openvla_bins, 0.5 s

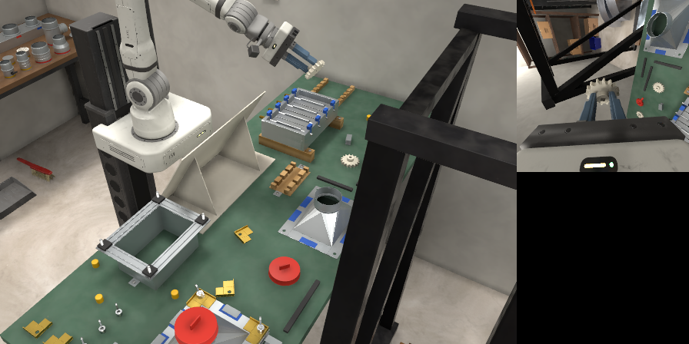R 139 -294 1310, 83 55 12, -45 52 73, 22. Base. Camera 1051, -1 -77 -64

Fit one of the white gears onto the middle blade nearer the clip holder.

153 69 203 91 104 88 0 128 128 128
